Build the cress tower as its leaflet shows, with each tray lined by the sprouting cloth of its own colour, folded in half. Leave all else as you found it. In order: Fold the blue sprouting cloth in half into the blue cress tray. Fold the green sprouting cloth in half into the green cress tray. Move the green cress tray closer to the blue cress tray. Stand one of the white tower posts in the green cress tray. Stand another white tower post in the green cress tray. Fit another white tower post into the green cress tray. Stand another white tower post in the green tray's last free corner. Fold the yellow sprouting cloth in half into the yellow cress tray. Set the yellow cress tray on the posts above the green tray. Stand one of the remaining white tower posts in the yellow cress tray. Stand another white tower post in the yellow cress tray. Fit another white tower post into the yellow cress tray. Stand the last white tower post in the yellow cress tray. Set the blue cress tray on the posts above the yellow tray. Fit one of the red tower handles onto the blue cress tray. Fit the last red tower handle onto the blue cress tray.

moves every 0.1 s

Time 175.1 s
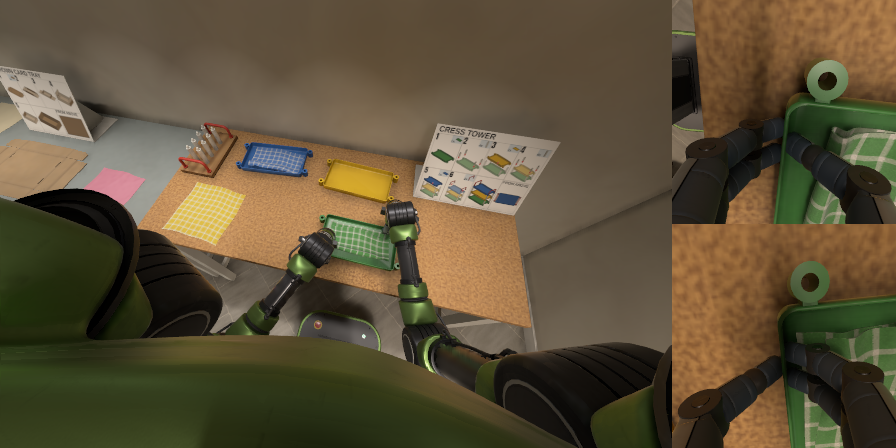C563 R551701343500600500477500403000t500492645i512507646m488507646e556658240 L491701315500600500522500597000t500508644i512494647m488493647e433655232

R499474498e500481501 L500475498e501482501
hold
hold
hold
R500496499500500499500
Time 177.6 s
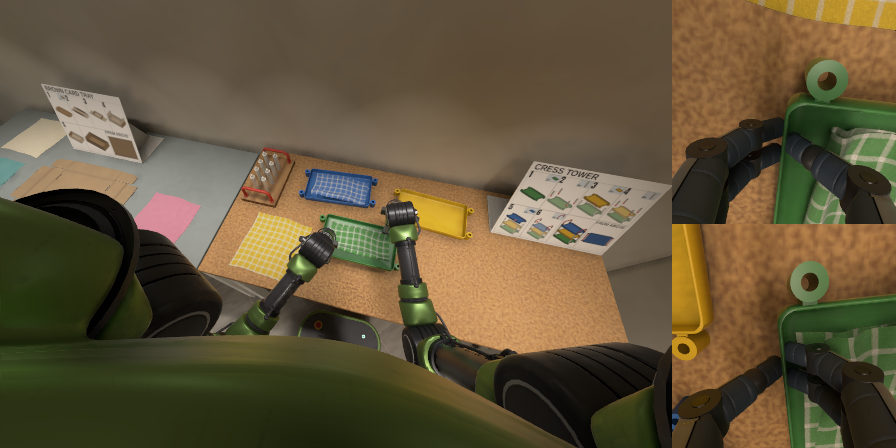C563 R547701350501600500477500403000t500492645i512507646m488507646e553658247 L487701323500600500523500597000t500508644i512493647m488493647e430655239

hold
hold
hold
hold
hold
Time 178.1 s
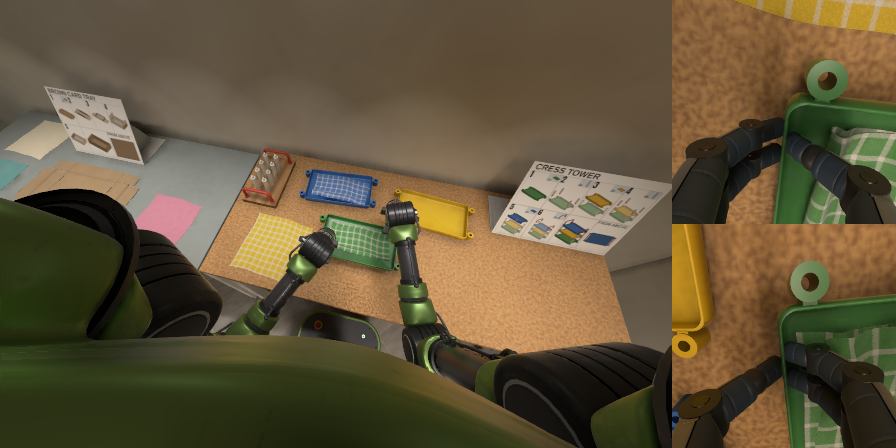C563 R548696348500600500477500403000t500492645i512507646m488507646e552653245 L488695320500600500523500597000t500508644i512493647m488493647e429650237

hold
hold
hold
hold
hold
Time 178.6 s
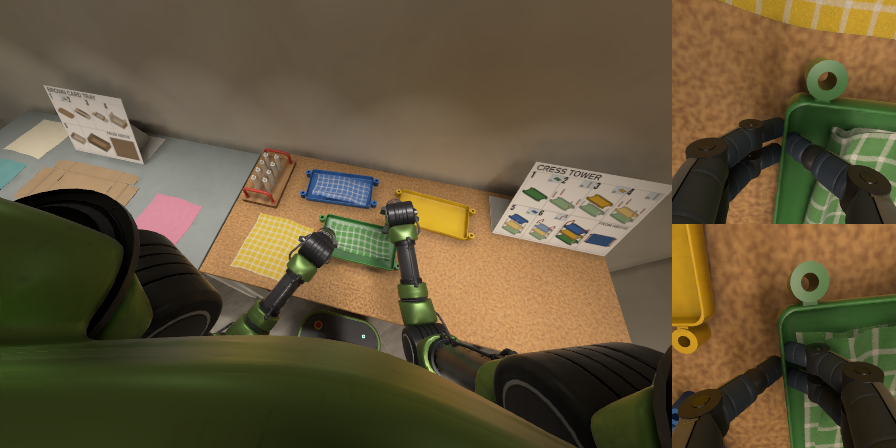C563 R547701350500600500477500403000t500492645i512507646m488507646e552658248 L488701323500600500523500597000t500508644i512493647m488493647e429655239

R502496497 L502496497
R504496496 L504496497500500500500
R507496495499501500500 L507496497
R510496493 L509496496499501500500
R513496492498501501500 L512496495t500485492m500516492
